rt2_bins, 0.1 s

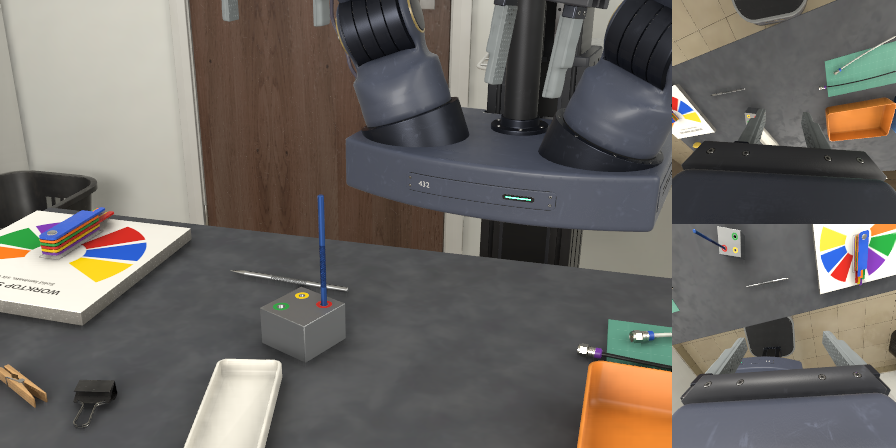R 412 -170 294, 0 0 -100, 0 -100 0, 110. L 445 128 249, 12 -12 -99, 22 97 -9, 51. Camera 1200 328 411, -82 -44 -38, -47 88 -2

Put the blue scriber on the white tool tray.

0 128 128 128 128 128 128 0 134 124 122 122 121 117 172
